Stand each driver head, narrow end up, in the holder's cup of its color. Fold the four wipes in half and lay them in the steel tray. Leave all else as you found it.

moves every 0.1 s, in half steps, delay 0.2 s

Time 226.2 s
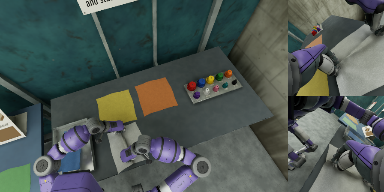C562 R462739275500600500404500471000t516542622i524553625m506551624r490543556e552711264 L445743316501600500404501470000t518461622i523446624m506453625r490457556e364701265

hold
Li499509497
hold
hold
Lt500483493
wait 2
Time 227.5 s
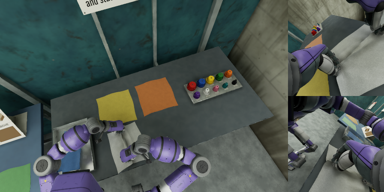C562 R462737275500600500404500471000t516542622i524553625m506551624r490543556e551711265 L444742316500600500404500470000t518461623i523447625m505454625r490457556e364701265

R494474500 L502472502
R494472502 L502468502
R492468505 L502464504500500502500
R490466505 L500462504
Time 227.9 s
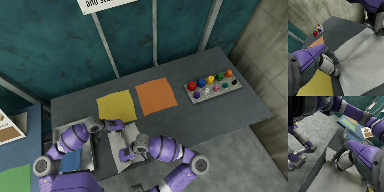C562 R461732275500600500404500471000t516542622i524553625m506551624r490543556e550710268 L445737317500600500404500470000t518461623i523447625m505454625r490457556e365698265

R490464507 L500460506
R491466509 L497462508e512476499
R491466511 L497462510
R491466511 L495462510
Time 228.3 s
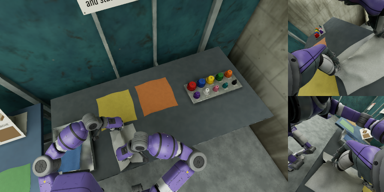C562 R459725276500600499404500471000t516542622i524553625m506551624r490543556e546708272 L445729318499600500404499471000t518461623i523447625m505454625r490457556e368694265

R489466513 L493464513
R487466515 L493464515
R487468515 L491464515
R485470513502500500500 L489464513
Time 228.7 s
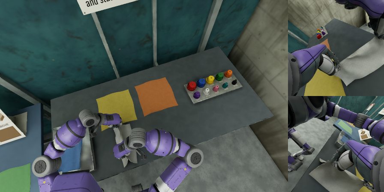C562 R457718279500600499404500471000t516542622i524553625m506551624r490543556e542705277 L444721321499600500404499471000t518461623i523447625m505454625r490457556e371691265

R481472511 L483466513
R475472512 L479468513
R471476510 L475472514
R468480508 L471474512
